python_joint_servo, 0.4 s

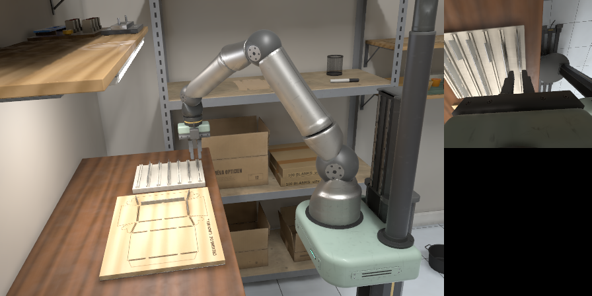R joints 28 29 -19 98 11 55 38, 423 -359 979, 0 0 -100, -100 0 0, 16. Torso joints 509. Base. Camera 456 963 1515, -9 -93 -36, -99 12 -5
arm.servo_j([0.496, 0.501, -0.340, 1.705, 0.194, 0.967, 0.660])
arm.gripper.move(0.016)
torso.move(0.509)
base.move(0.000, 0.000, 0.000)

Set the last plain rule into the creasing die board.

arm.servo_j([0.560, 0.556, -0.340, 1.635, 0.212, 0.985, 0.598])
